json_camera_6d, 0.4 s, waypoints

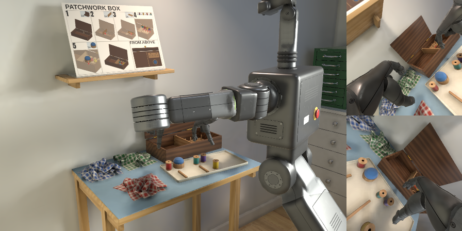R 141 116 1456, 12 93 35, -72 -16 67, 87, tips 15 -6 125, 24 94 127, 6 97 125, -10 40 66, -21 39 60. L -68 99 1312, -5 82 57, 18 56 -81, 73, tips 15 -2 125, 24 -90 126, 6 -91 125, -10 -40 66, -21 -39 60. Base. Camera 604, -2 -97 -26
{"right": {"position": [0.141, 0.116, 1.456], "rotation": [-0.683, 0.333, -0.650, -0.721, -0.163, 0.674], "gripper": 0.087, "thumb": [0.015, -0.006, 0.125], "index": [0.024, 0.094, 0.127], "middle": [0.006, 0.097, 0.125], "ring": [-0.010, 0.040, 0.066], "little": [-0.021, 0.039, 0.060]}, "left": {"position": [-0.068, 0.099, 1.312], "rotation": [0.982, -0.063, 0.178, 0.182, 0.564, -0.805], "gripper": 0.073, "thumb": [0.015, -0.002, 0.125], "index": [0.024, -0.090, 0.126], "middle": [0.006, -0.091, 0.125], "ring": [-0.010, -0.040, 0.066], "little": [-0.021, -0.039, 0.060]}, "base": [0.000, 0.000, 0.000]}

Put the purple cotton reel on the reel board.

{"right": {"position": [0.142, 0.130, 1.460], "rotation": [-0.683, 0.333, -0.650, -0.721, -0.163, 0.674], "gripper": 0.063, "thumb": [0.015, 0.005, 0.125], "index": [0.024, 0.082, 0.126], "middle": [0.006, 0.079, 0.125], "ring": [-0.010, 0.040, 0.066], "little": [-0.021, 0.039, 0.060]}, "left": {"position": [-0.068, 0.099, 1.312], "rotation": [0.982, -0.063, 0.178, 0.182, 0.564, -0.805], "gripper": 0.073, "thumb": [0.016, -0.003, 0.124], "index": [0.024, -0.091, 0.126], "middle": [0.006, -0.091, 0.125], "ring": [-0.010, -0.040, 0.066], "little": [-0.021, -0.039, 0.060]}, "base": [0.000, 0.000, 0.000]}
